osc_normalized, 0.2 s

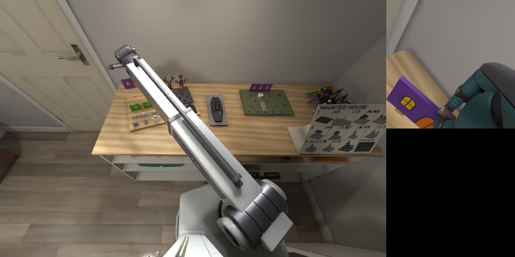R 750 521 232, 1 1 -100, 95 30 1, 0, tips 21 38 122, 20 54 121, 6 29 74, -8 26 70, -17 29 63. Base. Head 0 57. Camera 24 173 799, 54 0 -84, 0 -100 0

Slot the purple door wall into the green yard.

[0.002, -0.241, 0.097, 0.002, -0.008, -0.008, 1.00, 0.000, 0.000, 0.000, 0.000, 0.000, 0.000, 0.000, 0.000, 0.000, 0.000, 0.000, 0.000, 0.000, 0.000, 0.000, 0.000, 0.000, 0.000, 0.000, 0.000]
